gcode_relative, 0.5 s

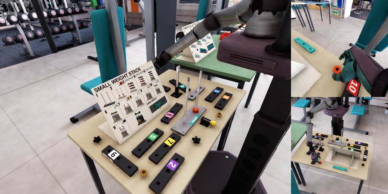R 646 131 58, -22 45 -86, 90 44 0, 37, tips 15 11 124, 15 82 126, 6 44 74, -10 40 66, -21 39 60. Base. Camera -182 778 640, 66 -51 -56, -64 -77 -5

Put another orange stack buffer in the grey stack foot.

G91 G1 X-0.5 Y-0.7 Z-32.2 A0.0 B0.0 C0.0 S27.4
M100 (thumb) -0.1 3.3 0.0
M100 (index) 0.0 -4.7 0.8
M100 (middle) -1.0 0.0 -0.1
M100 (ring) 0.1 -0.7 1.8
M100 (little) -0.3 -1.0 0.0
